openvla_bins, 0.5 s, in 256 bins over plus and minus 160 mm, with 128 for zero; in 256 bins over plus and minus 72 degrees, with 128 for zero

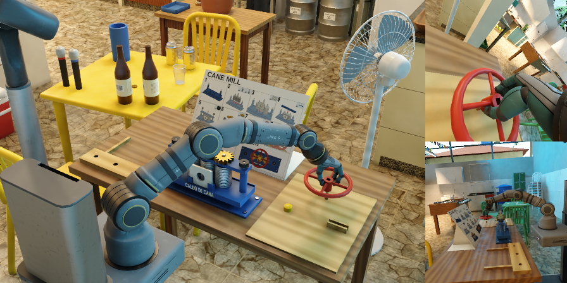R 364 127 1545, 1 85 52, 97 -13 19, 23, tips 13 21 104, 18 56 105, 3 57 105. Base. Camera 985, 0 -85 -52

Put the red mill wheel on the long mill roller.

58 93 118 128 98 109 26 128 128 128 128 128 128 128 128 128 128 128 128
